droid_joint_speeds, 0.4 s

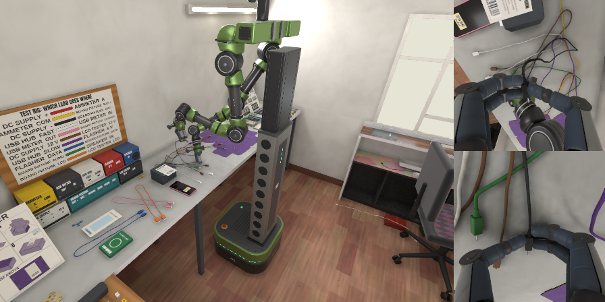R joints -46 26 38 39 -76 72, 360 161 799, -1 -7 -100, 78 -62 3, 7, tips 0 -13 128, 12 11 130, -12 10 131. L joints 16 -15 124 23 -76 145, 413 273 1013, 0 0 -100, 94 -34 0, 5, tips 0 6 127, 12 -17 129, -12 -15 131. Torso joints 787. Base. Camera -613 1276 1757, 48 -72 -50, -83 -56 2

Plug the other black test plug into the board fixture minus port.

[0.00, 0.00, 0.01, 0.00, 0.00, 0.00, 1.00, 0.000, 0.019, -0.013, 0.000, -0.008, -0.008, 0.000, -0.012, -0.008, 0.00, 0.00, 0.00, 0.00, 0.00, 0.00, 1.00, 0.000, 0.000, 0.000, 0.000, 0.000, 0.000, 0.000, 0.000, 0.000, 0.000, 0.000, 0.000, 0.000]
